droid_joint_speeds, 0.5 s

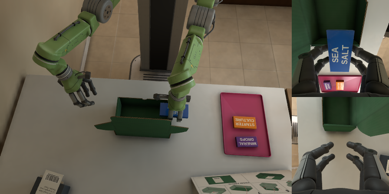R joints 23 -2 84 26 76 -132 31, 562 -280 1030, 19 40 -89, 98 0 21, 32, tips 19 -24 147, 18 24 147, -18 24 147, -18 -24 147. L joints -14 8 74 19 45 -127 59, 569 75 976, 0 1 -100, -100 1 0, 52, tips 18 33 146, 18 -35 146, -18 -35 146, -18 33 146. Torso joints 768. Base. Camera 966 -10 1932, -43 -4 -90, -7 100 -1

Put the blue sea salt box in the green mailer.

[0.00, -0.01, 0.01, 0.00, 0.00, 0.00, 0.00, 0.75, 0.000, 0.000, 0.000, 0.000, 0.000, 0.000, 0.000, 0.000, 0.000, 0.000, 0.000, 0.000, -0.39, 0.64, -0.54, -0.27, -0.16, 0.26, 0.27, 0.71, 0.000, 0.000, 0.000, 0.000, 0.000, 0.000, 0.000, 0.000, 0.000, 0.000, 0.000, 0.000, 0.000, 0.000, 0.000, 0.000]
